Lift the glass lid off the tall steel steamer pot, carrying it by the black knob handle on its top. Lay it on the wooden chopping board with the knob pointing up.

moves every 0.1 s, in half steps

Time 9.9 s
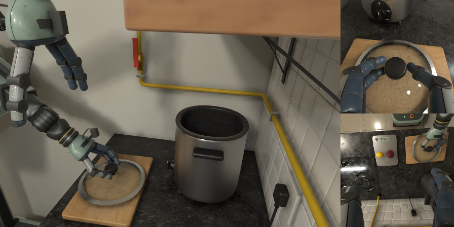C527 R450538340500600500520500598126t500425646i512574647m488574647e428487344 L453621393573568494492500400039t500528645i512470647m488473646e388572410

L500494500t500523500i500477499m500475500
L498484501t500520500i500483499m500473499
L496474501501500504500t500513500i500489500m500485500
L491456502502500509500t500504500m500497500
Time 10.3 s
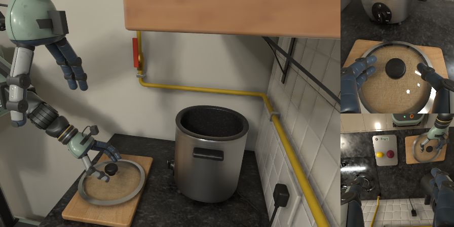C527 R450538340500600500520500598126t500425646i512574647m488574647e428487344 L452619393572569494492500400080t500548645i512452646m488449646e388570410

L489442502501500513500
L487424501502500517500
L485410501501500521500m500502500
L485406501501500523500
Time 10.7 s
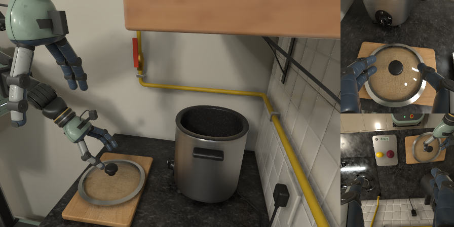C527 R450538340500600500520500598126t500425646i512574647m488574647e428487344 L450605393564577495492500400079t500549645i512452647m488452646e389557410

L487414501501500523500
L492432500501500521500
L494450501503500515500
L496470501502500509500
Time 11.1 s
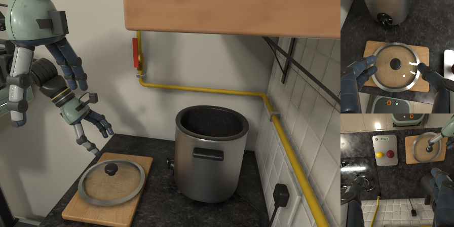C527 R450538340500600500520500598126t500425646i512574647m488574647e428487344 L448594394555583496492500400079t500549645i512452647m488452646e393544409

L498486501
hold
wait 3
L502500500
L502502500
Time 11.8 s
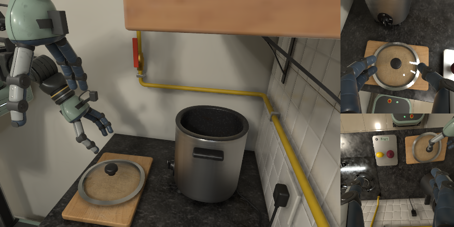C527 R450538340500600500520500598126t500425646i512574647m488574647e428487344 L448593394554584496492500400079t500549645i512452647m488452646e393543409

hold
L500500500
hold
hold
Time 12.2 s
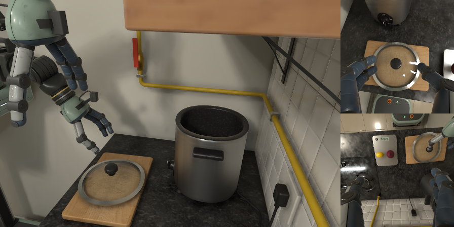C527 R450538340500600500520500598126t500425646i512574647m488574647e428487344 L448594394554584496492500400079t500549645i512452647m488452646e394543409

hold
hold
hold
hold
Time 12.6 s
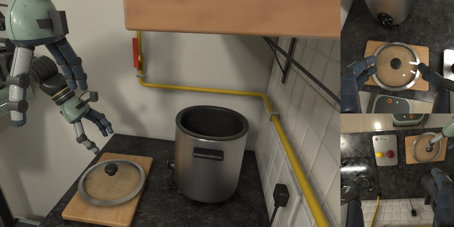C527 R450538340500600500520500598126t500425646i512574647m488574647e428487344 L448594394554584496492500400079t500549645i512452647m488452646e393543409

hold
L500498500
done
